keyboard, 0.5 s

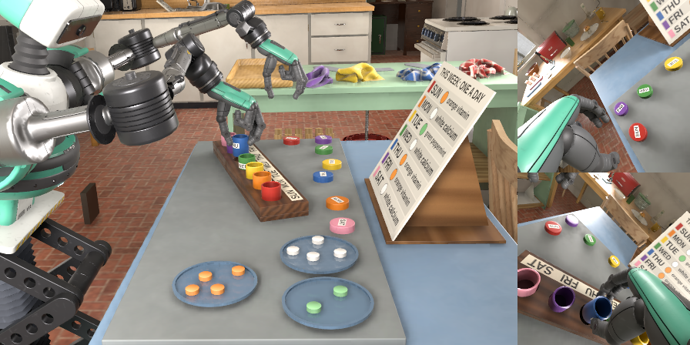R -52 349 1208, 0 100 0, 99 0 14, 28, tips 16 25 124, 24 69 125, 6 68 125, -10 42 56, -22 42 51. L 53 300 1442, -1 100 0, -99 -1 12, 47, tips 15 -16 125, 24 -78 125, 6 -78 126, -10 -40 66, -22 -39 60. Base. Camera 434, -1 33 94, 100 3 0

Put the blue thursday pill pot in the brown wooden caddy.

R> a1 f10 s1 i1 l1 x14 thumb -1 -1 0 ring 0 1 -1 L> x1
